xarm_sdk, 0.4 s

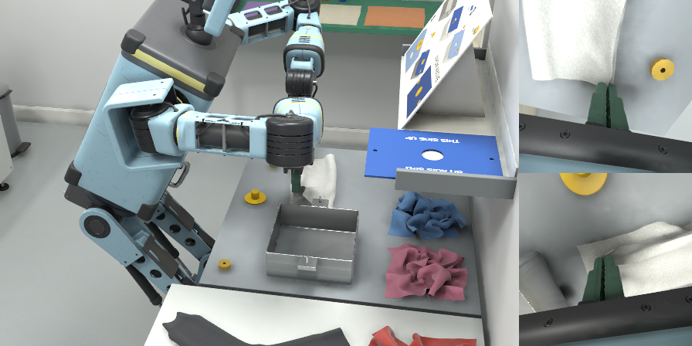R 368 -72 53, 1 0 -100, 6 100 0, 2. L 358 146 42, 0 0 -100, -100 -1 0, 2. Base. Camera 498 -1561 1041, -13 84 -53, 99 13 -2
right.set_servo_cartesian([367.8, -72.4, 53.4, -179.9, 0.4, 176.7])
right.set_gripper_position(15)
left.set_servo_cartesian([357.7, 145.8, 41.5, -179.9, 0.1, -89.6])
left.set_gripper_position(15)
base.move(0.0, 0.0, 0.0)

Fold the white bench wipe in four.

right.set_servo_cartesian([370.7, -74.0, 38.0, -179.9, 0.3, 176.7])
right.set_gripper_position(29)
left.set_servo_cartesian([363.0, 145.9, 29.2, -179.9, 0.0, -89.6])
left.set_gripper_position(0)
base.move(0.1, 0.2, 0.0)
